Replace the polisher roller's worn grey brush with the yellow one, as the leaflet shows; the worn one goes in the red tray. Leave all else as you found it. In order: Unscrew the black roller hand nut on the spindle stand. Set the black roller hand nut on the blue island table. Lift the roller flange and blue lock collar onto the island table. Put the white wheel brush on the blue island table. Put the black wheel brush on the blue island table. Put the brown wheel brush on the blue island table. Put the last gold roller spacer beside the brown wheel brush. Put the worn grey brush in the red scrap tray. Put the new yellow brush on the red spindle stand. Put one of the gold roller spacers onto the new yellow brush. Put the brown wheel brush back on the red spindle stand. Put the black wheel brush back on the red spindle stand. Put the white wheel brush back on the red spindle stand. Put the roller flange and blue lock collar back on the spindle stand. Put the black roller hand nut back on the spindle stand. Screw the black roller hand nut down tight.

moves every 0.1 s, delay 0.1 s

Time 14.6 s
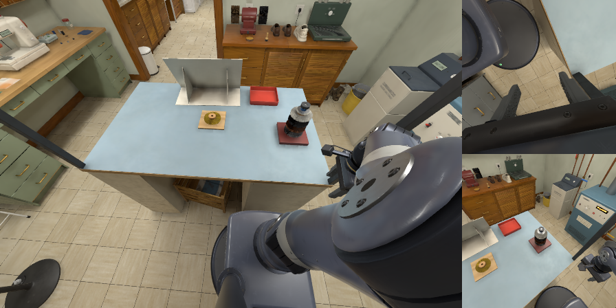C557 R582621305501600500529500596066e530524250 E504556

R489476547500513501500
R492479548500514501500
R494481550501515500500
R496483551501515500500
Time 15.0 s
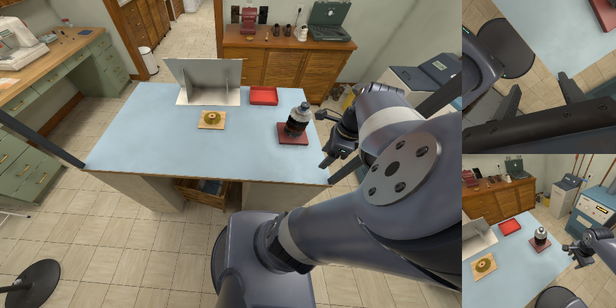C557 R578612323500600499546501589066e536524255 E504556

R498484551500515501500
R501487552500515501500
R503490552501515500500
R505491552501516500500
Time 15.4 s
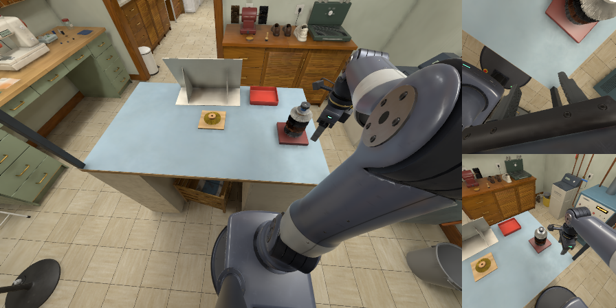C557 R577605349500600499567500574066e545525274 E504556

R505491552500516500500
R506492552500515500500
R506492553501515500500
R506492552501515500500
